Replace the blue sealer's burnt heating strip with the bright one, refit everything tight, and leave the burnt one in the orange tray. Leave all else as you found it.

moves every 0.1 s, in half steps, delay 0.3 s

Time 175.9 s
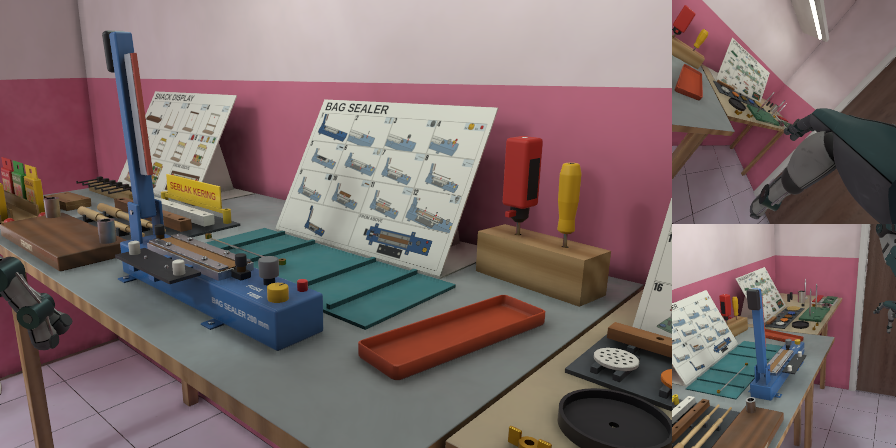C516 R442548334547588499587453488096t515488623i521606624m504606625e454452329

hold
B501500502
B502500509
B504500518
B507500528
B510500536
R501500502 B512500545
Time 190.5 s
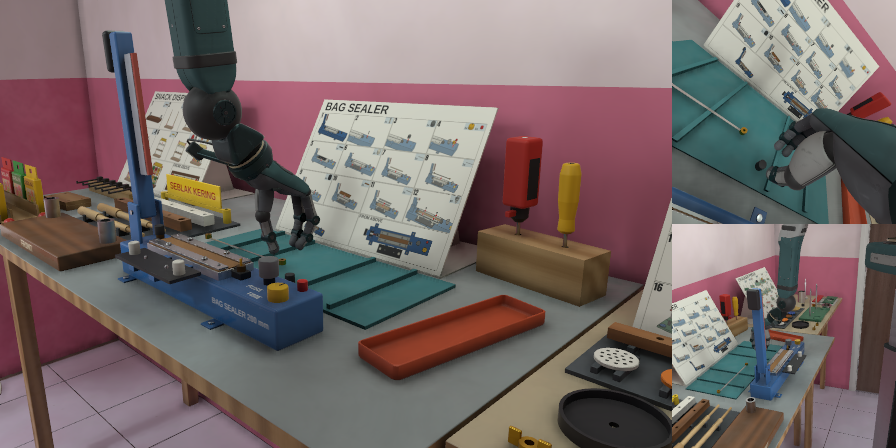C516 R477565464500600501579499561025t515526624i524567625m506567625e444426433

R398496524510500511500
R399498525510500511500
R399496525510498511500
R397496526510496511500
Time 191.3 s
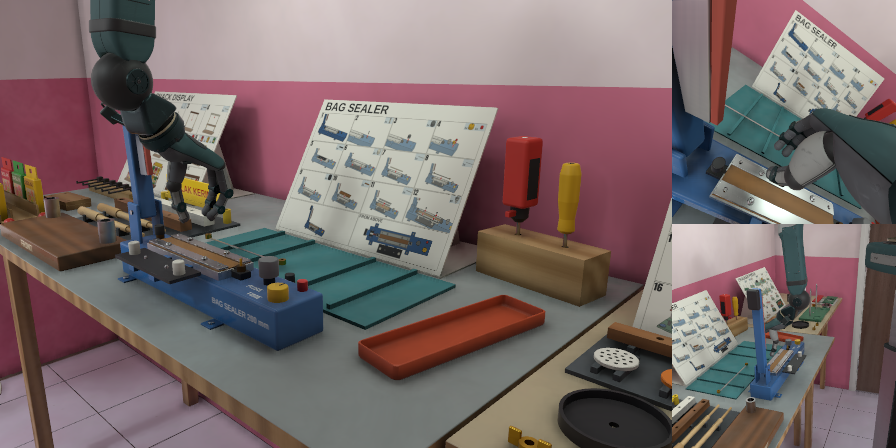C516 R441558471488598512578502562025t515526624i524567625m506567625e431418445

R464520517
R484524508
R496524502
R498522501
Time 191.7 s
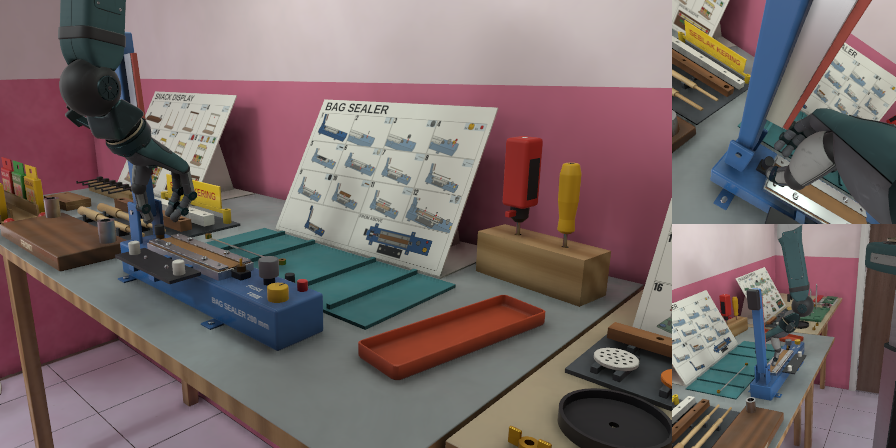C516 R427561477484598513573503568025t515526624i524567625m506567625e421421453

R501514502
R500510500
hold
hold
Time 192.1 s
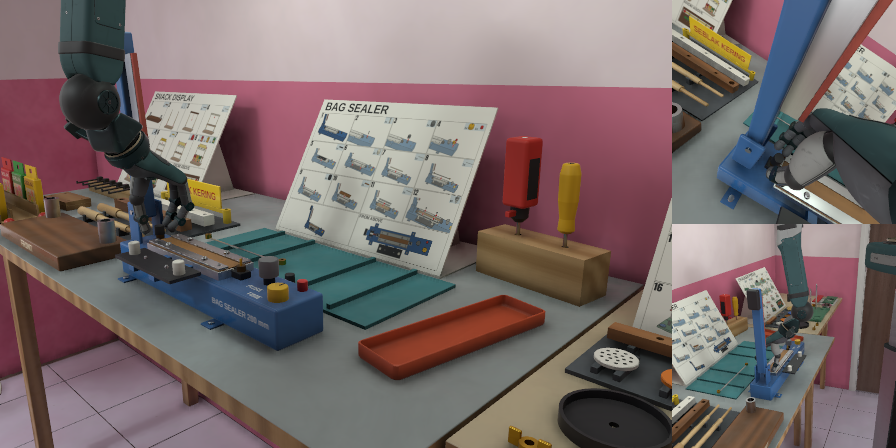C516 R426565477483598513573503569025t515526624i524567625m506567625e420425454

hold
Rt500505500i500496500m500495500
hold
Rt500505500i500496500m500495500
Rt500504500i500495500m500495500
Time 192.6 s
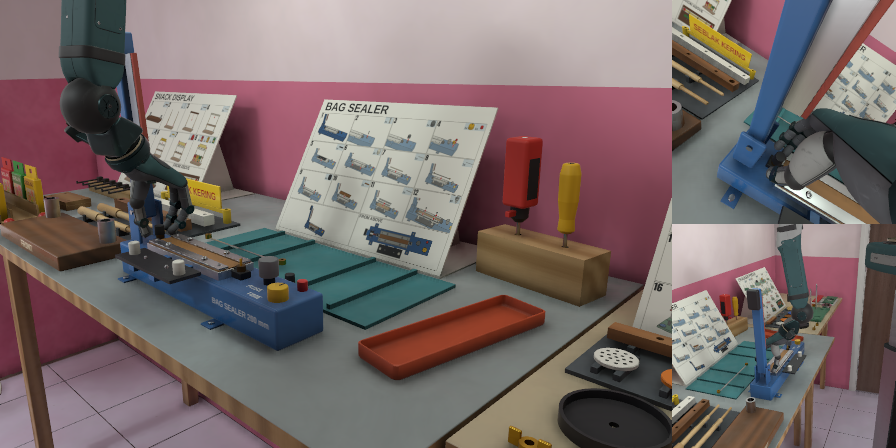C516 R426566477483598513573503568025t515527624i524567625m506567625e420427454

Rt500504500m500495500
Rt500504500i500495500m500495500
Rt500505500i500495500m500500499
Rt500501500i500499500m500498499
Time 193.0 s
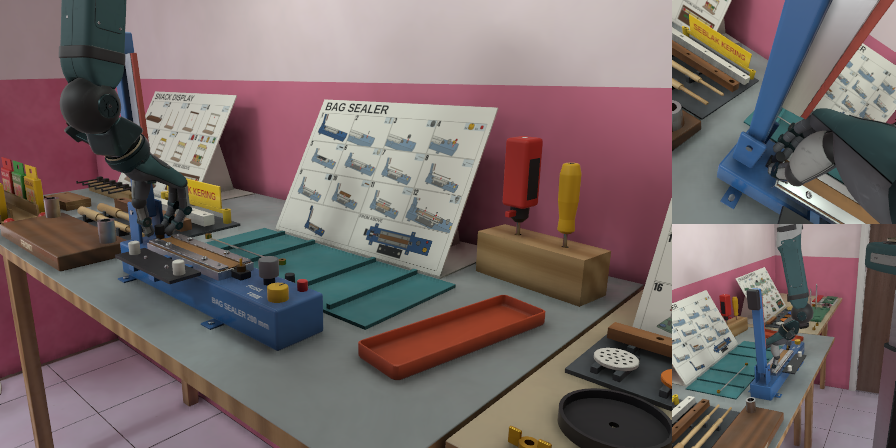C516 R426566477483598513573503568013t515532624i524561625m506561626e420427454

Rt501509497i499497498m500494497
Rt501515494i498493497m499490496
Rt501516494
Ri498492497m499490496
hold
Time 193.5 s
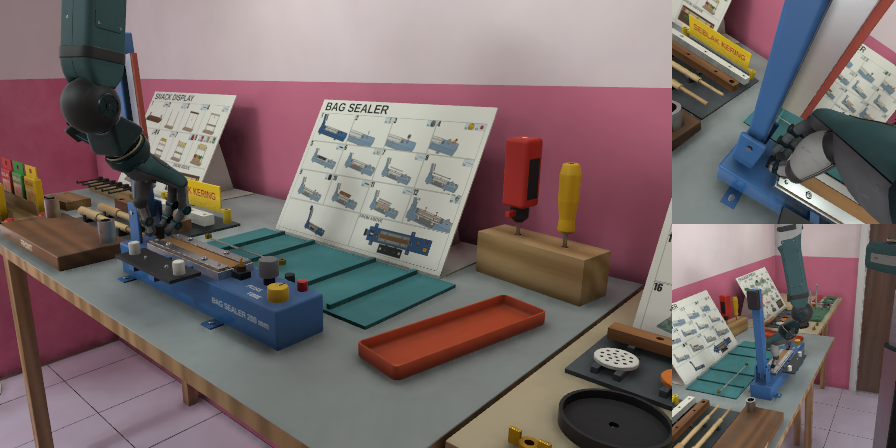C516 R426566477483598513573503568009t515535624i524559625m507560625e420427454

hold
R500496500i499493498
R498492501
R498490501t501516494
R500488500t501518493i498491497m500490495
R499494498t501515495i498494498m500491496
R499496498
